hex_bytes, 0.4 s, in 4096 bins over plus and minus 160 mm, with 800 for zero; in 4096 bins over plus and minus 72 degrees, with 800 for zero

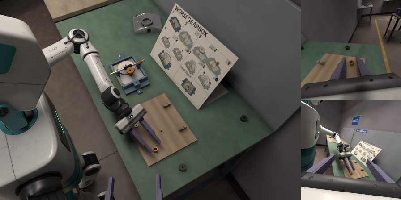R -59 702 172, 0 12 99, 99 -14 2, 128. L -3 889 356, 63 53 -56, -66 0 -75, 41. Base. Camera 936, -2 84 54, 100 2 0

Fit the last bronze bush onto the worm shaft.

800800800800800800000746800876800800800ADD800800800
